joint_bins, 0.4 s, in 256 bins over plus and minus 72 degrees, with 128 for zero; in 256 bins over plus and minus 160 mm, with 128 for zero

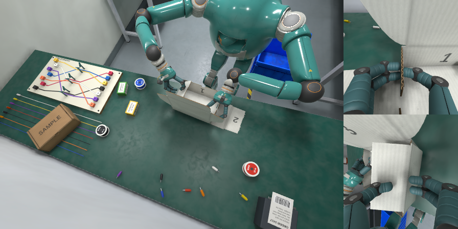R joints 94 75 -55 105 -72 59 -52, 550 -113 81, 15 62 -77, 22 -78 -59, 31, tips 0 -24 129, 12 23 131, -12 25 131. L joints 98 59 -75 126 -158 87 5, 588 113 36, 83 0 -56, 0 -100 1, 0, tips 0 9 128, 12 -7 128, -12 -6 131. Torso joints 347. Base. Camera 913 165 824, -28 -30 -91, -52 85 -12

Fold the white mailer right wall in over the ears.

146 118 110 133 98 146 158 61 128 128 128 128 128 128 128 128 128 128 128 128 128 128 128 128 0 128 128 128 128 128 128 128 128 128 127 128 128 128
